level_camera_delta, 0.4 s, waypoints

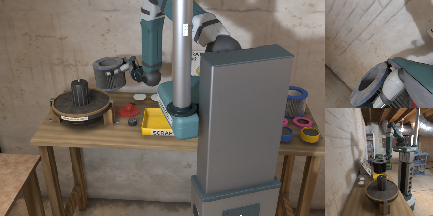R -231 685 1585, -96 18 20, 21 0 98, 96, tips 15 -17 119, 20 119 115, 3 119 116. Camera 968, -1 49 87, 100 2 0

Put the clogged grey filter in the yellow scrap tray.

R600540490500514500500t503523506i500486505m501493502
